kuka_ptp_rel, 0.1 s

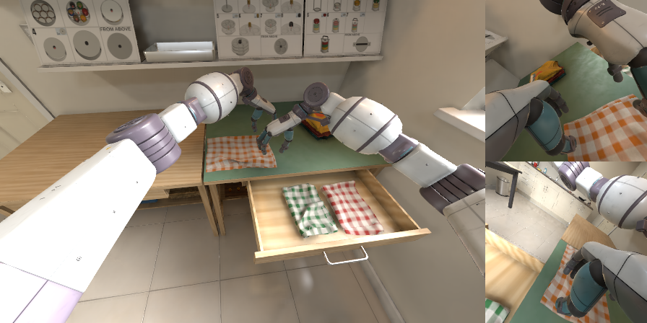R joints 85 50 -49 94 102 -78 -55, 723 -219 868, 0 8 -100, 4 100 8, 55, tips 21 20 153, 30 96 155, 6 96 155. L joints 109 -2 -72 42 94 -68 -50, 888 -214 868, 0 3 -100, -7 100 3, 55, tips 21 -20 153, 30 -96 155, 6 -96 155. Torso joints 372. Base. Head -9 46. Camera 228 -12 1325, 69 -10 -71, -15 -99 0

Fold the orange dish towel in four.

R: PTP_REL {A1 -0.10, A2 0.39, A3 0.14, A4 0.76, A5 0.03, A6 0.16, A7 0.32}
R: GRIP(55.4)
L: PTP_REL {A1 0.00, A2 0.71, A3 -0.15, A4 1.72, A5 -0.26, A6 0.16, A7 1.04}
L: GRIP(55.7)
SET_base({forward 0.5, left 0.0, turn_left 0.03})
